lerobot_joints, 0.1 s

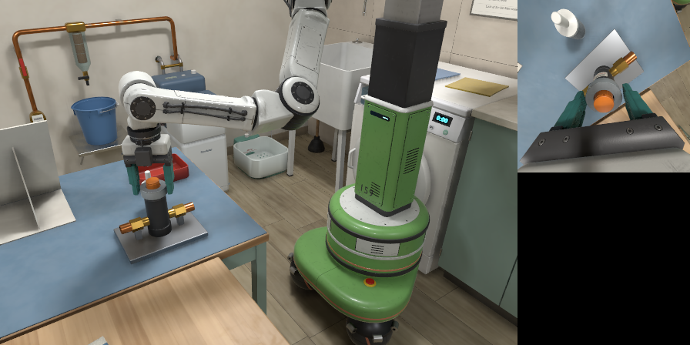R joints -53 53 64 80 -48 -104 -72, 852 118 936, 0 0 -100, -86 50 0, 66. Torso joints 515. Camera 1068 933 1415, -46 -75 -48, -85 53 -1
{"j1.pos": -52.9, "j2.pos": 53.3, "j3.pos": 64.1, "j4.pos": 79.6, "j5.pos": -47.9, "j6.pos": -103.6, "j7.pos": -72.3, "grip.pos": 71, "t1.pos": 514.9}

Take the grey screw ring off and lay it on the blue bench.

{"j1.pos": -54.1, "j2.pos": 56.0, "j3.pos": 68.8, "j4.pos": 79.1, "j5.pos": -51.9, "j6.pos": -100.8, "j7.pos": -47.4, "grip.pos": 71, "t1.pos": 515.3}
